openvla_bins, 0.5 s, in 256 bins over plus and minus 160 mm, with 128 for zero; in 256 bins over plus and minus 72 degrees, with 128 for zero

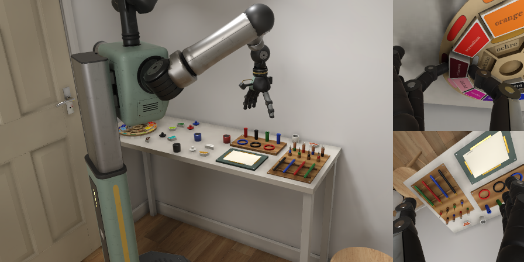R 266 -90 1569, 6 92 38, -48 -31 82, 126, tips 0 -75 145, 23 74 147, 0 74 147, -23 74 147. L -299 -69 2251, -8 86 50, -56 38 -74, 27, tips 0 23 144, 23 -82 143, 0 -22 147, -23 -92 138. Base. Camera 797, -6 -92 -38

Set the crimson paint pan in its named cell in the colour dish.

128 128 128 128 128 128 255 128 128 128 128 128 128 128 128 128 128 128 128 132 110 114 129 135 132 80 128 133 128 128 116 121 128 123 128 128 123 124 128 128 128
